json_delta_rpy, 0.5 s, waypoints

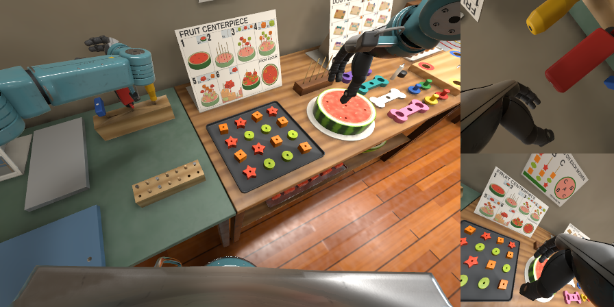R 496 -240 1103, 0 0 -100, 100 0 0, 58, tips 16 10 124, 22 84 125, 4 83 125. L 656 416 1085, 2 100 -6, -100 2 0, 57, tips 15 -11 124, 21 -83 125, 4 -83 125. Base. Camera 134 1 1366, 56 1 -83, 2 -100 0

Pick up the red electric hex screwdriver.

{"right": {"position": {"x": -0.1, "y": 0.0, "z": 0.0}, "thumb": {"thumb_x": -0.1, "thumb_y": -0.6, "thumb_z": 0.0}, "index": {"index_x": -0.1, "index_y": -0.4, "index_z": 0.7}, "middle": {"middle_x": 0.0, "middle_y": 0.2, "middle_z": 0.0}}, "left": {"position": {"x": 6.8, "y": 6.7, "z": -1.2}, "rotation": {"roll": 3.4, "pitch": -0.5, "yaw": -0.3}, "thumb": {"thumb_x": 0.2, "thumb_y": -0.3, "thumb_z": 0.1}, "index": {"index_x": 0.0, "index_y": -0.2, "index_z": 0.0}, "middle": {"middle_x": 0.0, "middle_y": -0.2, "middle_z": 0.0}}}
